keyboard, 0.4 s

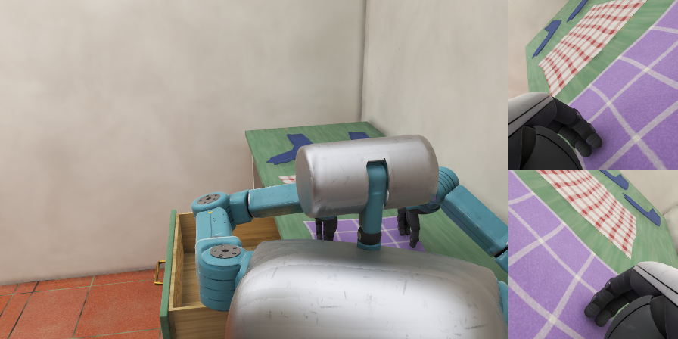R 384 636 1063, 0 100 0, -6 0 100, 46, tips 15 17 124, 21 77 125, 4 78 125. L 162 636 1049, 0 100 1, 4 1 -100, 46, tips 15 -16 124, 21 -77 125, 4 -77 125. Base. Camera 1451, -2 37 93, 100 4 0

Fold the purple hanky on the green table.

R> d1 f4 x7 thumb 0 4 0 index 0 -6 0 middle 0 -4 0 L> f3 x7 thumb 0 -4 0 index 0 6 0 middle 0 6 0
